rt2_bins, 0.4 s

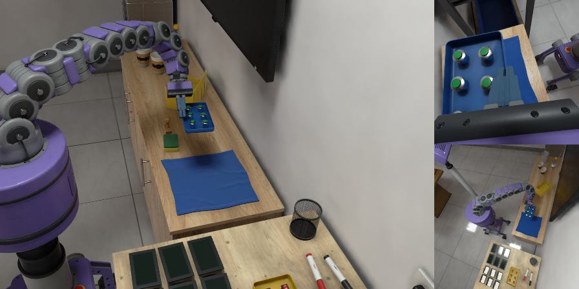R 597 158 101, -12 -70 -71, -99 17 0, 2. Base. Camera 200 -1065 966, 32 72 -62, 93 -37 5

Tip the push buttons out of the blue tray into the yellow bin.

0 128 128 128 128 128 128 255 144 201 129
